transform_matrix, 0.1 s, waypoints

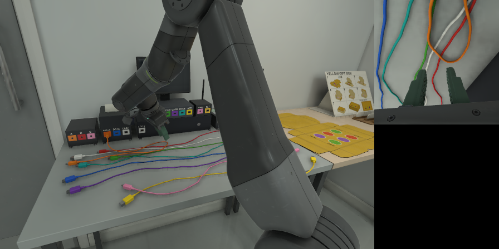R 604 104 866, 20 -39 -90, 94 35 5, 28. Base. Camera -60 241 1195, 87 -31 -39, -32 -95 3
matrix: -0.293 0.936 0.195 0.604 0.852 0.348 -0.390 0.104 -0.433 0.052 -0.900 0.866; gripper: 0.028
base: 0.000 0.000 0.000

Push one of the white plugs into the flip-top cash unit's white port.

matrix: -0.024 0.987 0.161 0.605 0.948 0.073 -0.309 0.080 -0.317 0.145 -0.937 0.877
base: 0.000 0.000 -0.001
